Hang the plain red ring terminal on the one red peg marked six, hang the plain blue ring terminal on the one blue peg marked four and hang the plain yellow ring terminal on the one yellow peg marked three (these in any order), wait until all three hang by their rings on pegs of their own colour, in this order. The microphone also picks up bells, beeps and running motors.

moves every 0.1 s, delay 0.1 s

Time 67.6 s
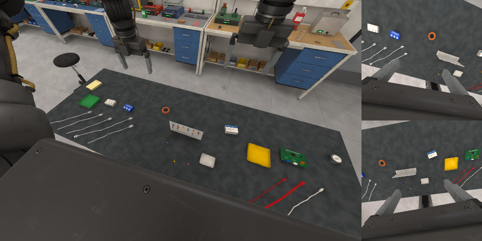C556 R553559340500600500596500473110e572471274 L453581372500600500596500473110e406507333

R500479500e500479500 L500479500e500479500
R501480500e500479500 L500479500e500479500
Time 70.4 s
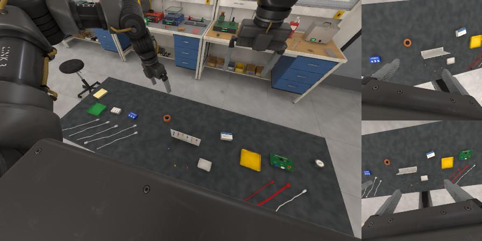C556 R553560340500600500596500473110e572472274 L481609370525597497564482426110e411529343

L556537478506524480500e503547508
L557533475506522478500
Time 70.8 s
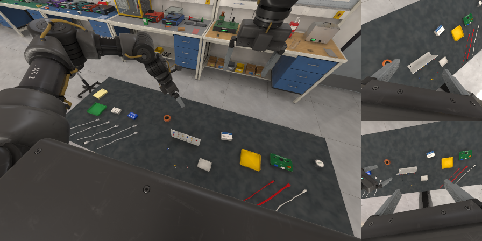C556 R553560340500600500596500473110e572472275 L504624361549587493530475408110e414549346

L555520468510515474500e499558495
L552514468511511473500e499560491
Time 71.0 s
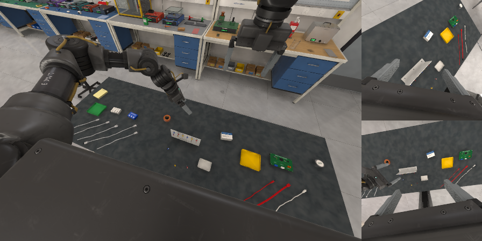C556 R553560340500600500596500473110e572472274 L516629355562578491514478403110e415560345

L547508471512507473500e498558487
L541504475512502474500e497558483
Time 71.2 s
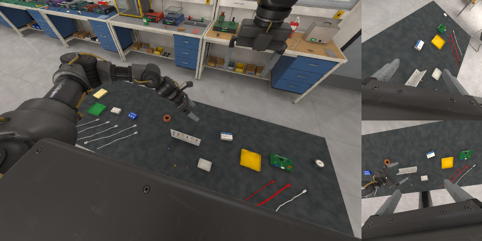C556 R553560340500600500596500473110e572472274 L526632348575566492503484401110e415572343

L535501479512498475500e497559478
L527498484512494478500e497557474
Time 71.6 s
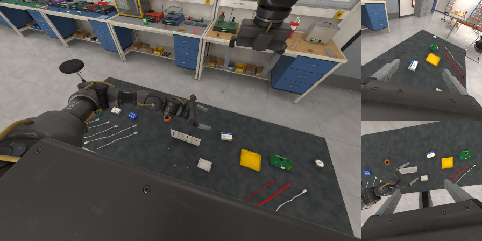C556 R553560340500600500596500473110e572472274 L540632341592538504504501400110e414595333

L504499500509482486500e497552462
L497502504507480489500e498549459
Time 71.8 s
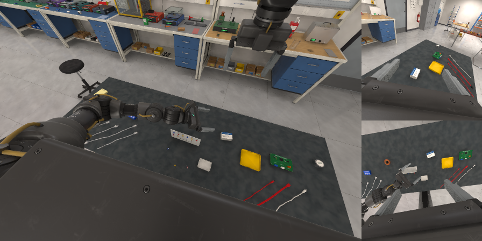C556 R553560340500600500596500473110e572472274 L542632340595527517516507402110e413606326

L492505506505477492500e501547456
L488509506502475495500e506545453
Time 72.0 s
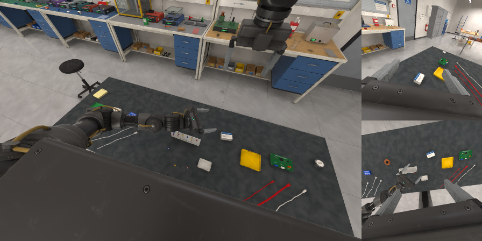C556 R553560340500600500596500473110e572472274 L541632341593520532530510405110e413615317

L483514506498474498500e509542450
L478519504495474500500e510538449
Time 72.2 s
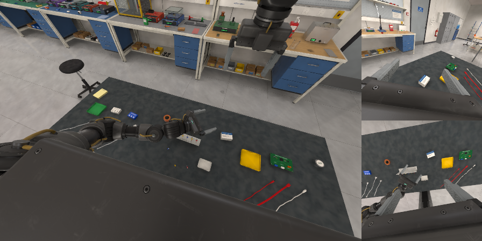C556 R553560340500600500596500473110e572472274 L538634342586517548547509412110e415623308

L473525502493475502500e511534448
L469531497490476504500e510529448
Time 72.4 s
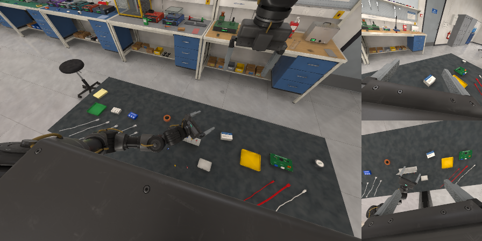C556 R553560340500600500596500473110e572472275 L534639343577520561561506421110e417630298

L465535493488478506500e510525449
L464537488487480507500e509520451
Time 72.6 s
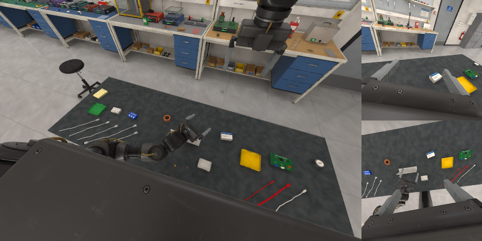C556 R553560340500600500596500473110e572472275 L527646343565527571573502432110e419635287

L464537484487482508500e509516454
L466537480487484508500e508513456
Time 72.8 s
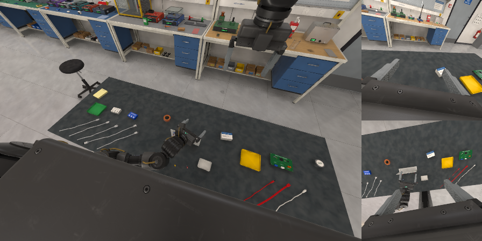C556 R553560340500600500596500473110e572472275 L520653340554537576581501442110e420638278

L469534478487487507500e507510461
L472531477487489506500
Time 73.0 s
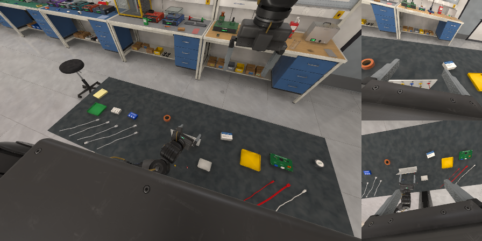C556 R553560340500600500596500473110e572472275 L513661336544547577587500450110e421640270

L476525478489491506500
L480521481491492505500
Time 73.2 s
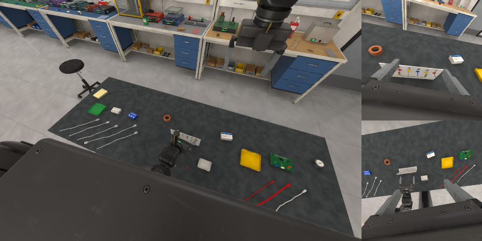C556 R553560340500600500596500473110e572472275 L507666331536555575590499457110e422641264

L485516485493494504500
L490512488494496503500
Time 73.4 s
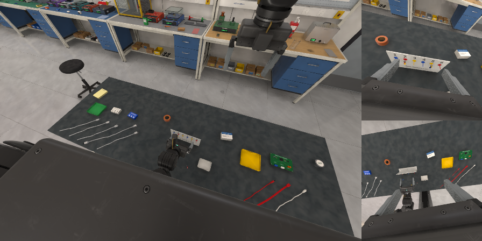C556 R553560340500600500596500473110e572472275 L503670327531561573592500461110e423642260

L494506493
hold
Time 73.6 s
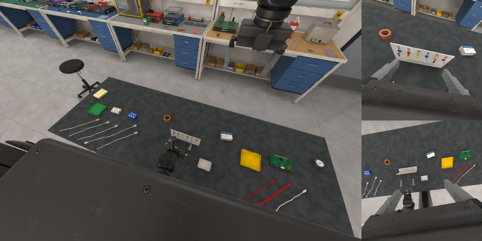C556 R553560340500600500596500473110e572472275 L501673325528564572593500463110e423642259

hold
L500500500
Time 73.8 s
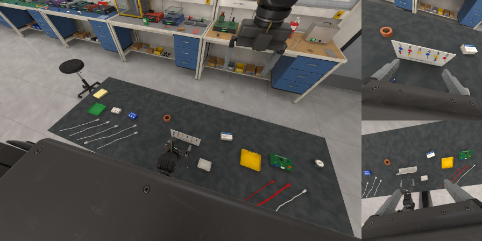C556 R553560340500600500596500473110e572472274 L501673324528564572593500463110e423642258

hold
hold
L496506505500500500460
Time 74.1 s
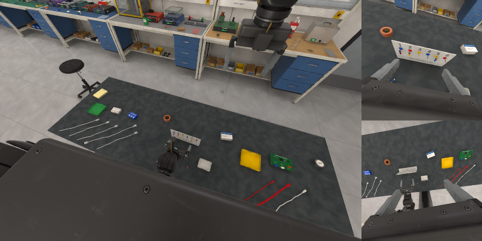C556 R553560340500600500596500473110e572472274 L501673324528564572593500463110e423642258

L491513510499500500460
L486519517500499500460
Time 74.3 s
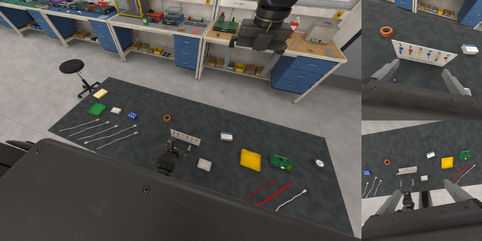C556 R553560340500600500596500473110e572472275 L499675327528564571593500464100e420641261

L485523521500500500460
L487522521500500500460
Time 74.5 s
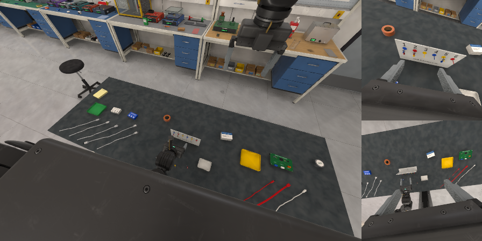C556 R553560340500600500596500473110e572472274 L496680331527564572593500464071e416640264

L490518519500500500460
L495511514500500500465
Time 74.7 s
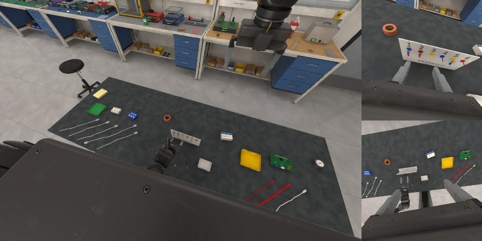C556 R553560340500600500596500473110e572472274 L494684335527564572593500464043e414639267

L499506509
L501502504
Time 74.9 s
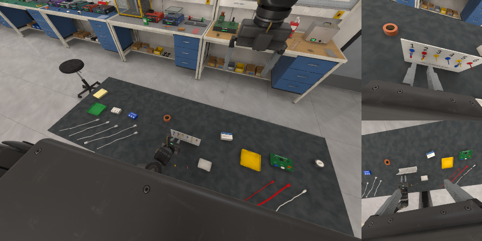C556 R553560340500600500596500473110e572472274 L494685337527564572593500464022e413639268

L500501502
hold
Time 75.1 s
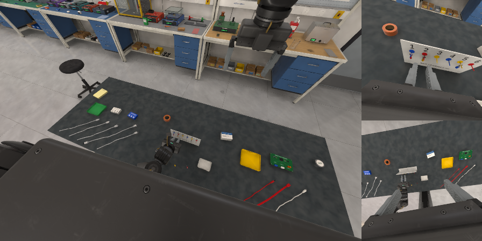C556 R553560340500600500596500473110e572472275 L494686337527564572593500464022e413639269

hold
hold
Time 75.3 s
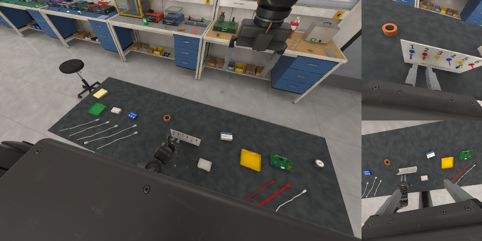C556 R553560340500600500596500473110e572472274 L494686337527564572593500464022e413638269

L502500504500500500496
L504501509500500500493
L505502510
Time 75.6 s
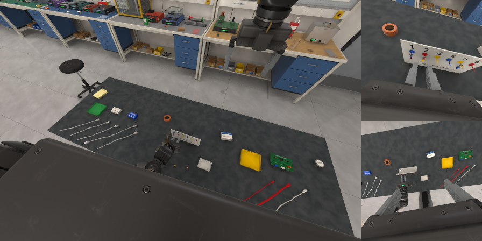C556 R553560340500600500596500473110e572472275 L494686339527564572593500464022e414639270

L504502508
L502501505
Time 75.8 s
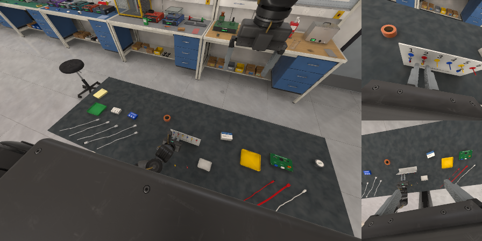C556 R553560340500600500596500473110e572472274 L495686341527564572593501464015e415639271

L501500503
hold
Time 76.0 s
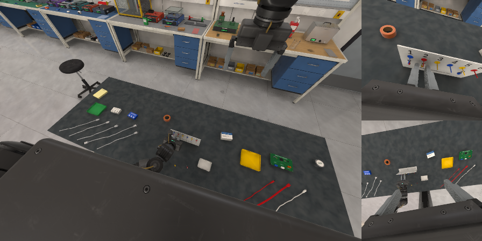C556 R553560340500600500596500473110e572472274 L496687342527564572593500464015e415639271

hold
L500500500500500500492
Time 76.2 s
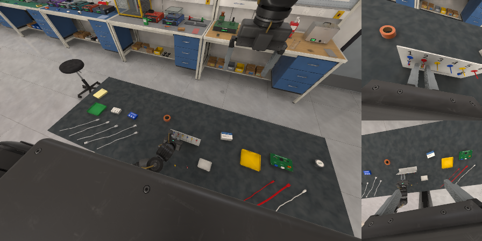C556 R553560340500600500596500473110e572472275 L496687342527564572593500464015e415639272

hold
hold
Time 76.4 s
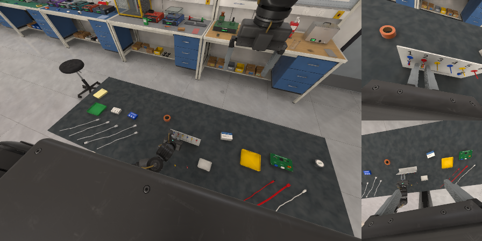C556 R553560340500600500596500473110e572472275 L496687342527564572593500464007e415639272

L500500500500500500497
hold
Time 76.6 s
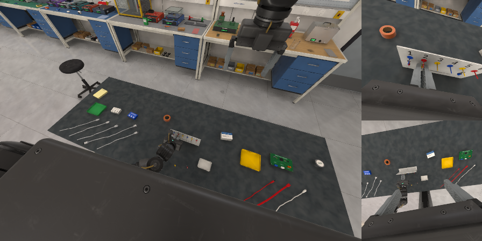C556 R553560340500600500596500473110e572472274 L496687342527564572593500464006e415639272

hold
L500499498500500500506
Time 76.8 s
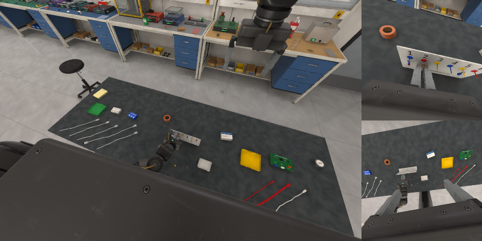C556 R553560340500600500596500473110e572472275 L496687342527564572593500464006e415639272

L499498496
L498498494
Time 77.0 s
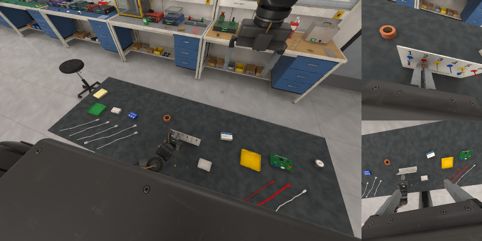C556 R553560340500600500596500473110e572472274 L495686341527564572593500464006e415639271

L497498493
L496498491
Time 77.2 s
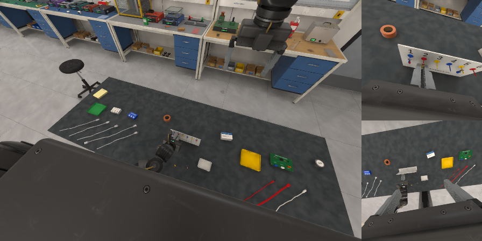C556 R553560340500600500596500473110e572472274 L495686340527564572593500464006e414639270

L497498490e495499497
L501499489
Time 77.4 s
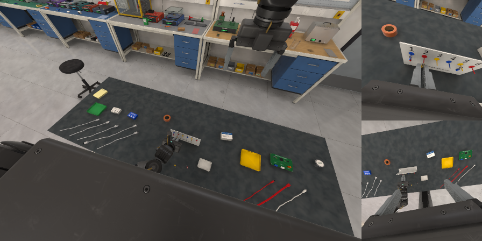C556 R553560340500600500596500473110e572472275 L494685338528564572593500464006e413638269

L505499490
L514500492
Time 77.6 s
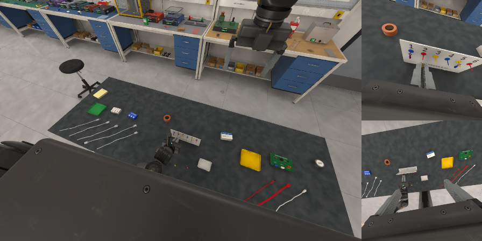C556 R553560340500600500596500473110e572472274 L495685335527564572593500464006e414639268

L520500496
L518500500
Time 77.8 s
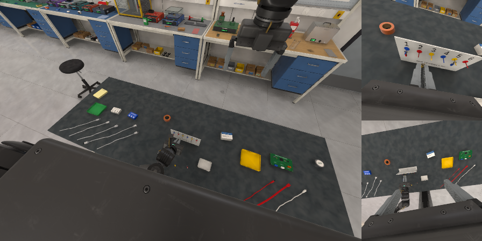C556 R553560340500600500596500473110e572472275 L499685335527564572593500464006e418640267

L511501502
L504501503
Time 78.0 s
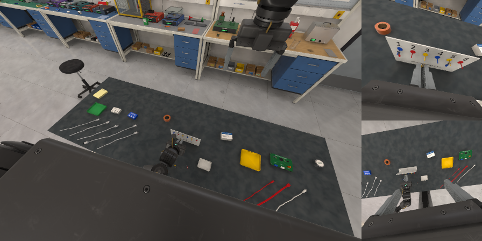C556 R553560340500600500596500473110e572472275 L501686335527564572593500464006e421641268

hold
hold
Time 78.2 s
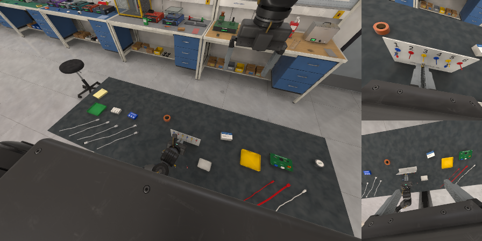C556 R553560340500600500596500473110e572472274 L502686335527564572593500464006e421641268

hold
hold
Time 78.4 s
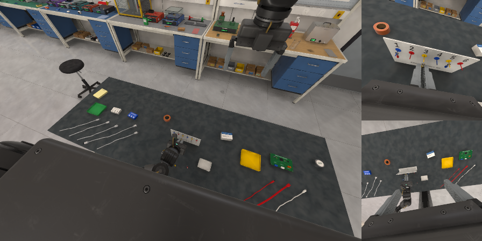C556 R553560340500600500596500473110e572472275 L502686335527564572593500464006e421641268

L501500501
L501500502
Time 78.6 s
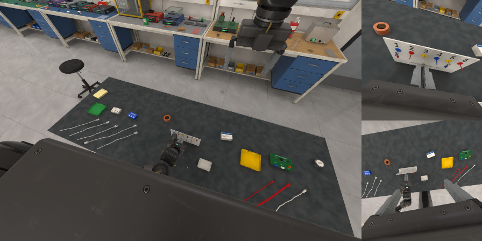C556 R553560340500600500596500473110e572472275 L502686335527564572593500464006e421641268

L501501504
L501501505
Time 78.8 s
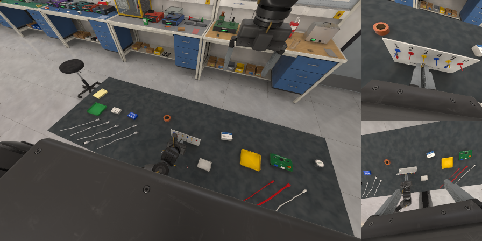C556 R553560340500600500596500473110e572472275 L502686336527564572593500464006e421641268

L502501506
L503501506
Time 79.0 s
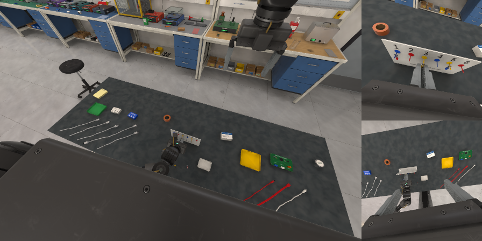C556 R553560340500600500596500473110e572472275 L503686337527564572593500464006e422641269

L503501505
L502501504500500500516
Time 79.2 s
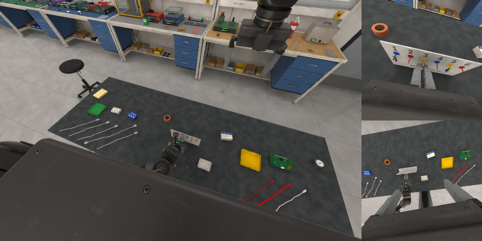C556 R553560340500600500596500473110e572472275 L503686339527564572593500464006e422641270

hold
L500500501
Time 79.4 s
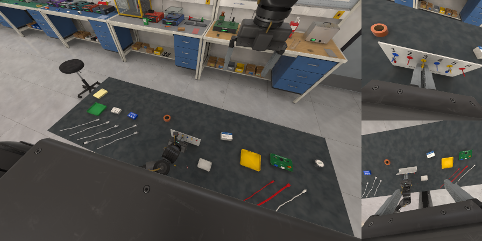C556 R553560340500600500596500473110e572472274 L503687339527564572593500464007e423641270

hold
hold
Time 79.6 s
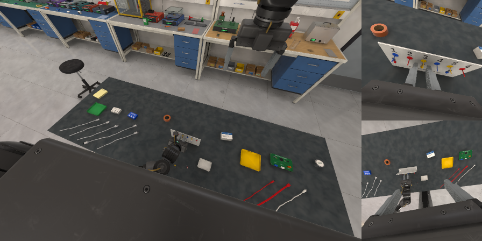C556 R553560340500600500596500473110e572472275 L503686339527564572593500464022e423641270

hold
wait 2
L498499495
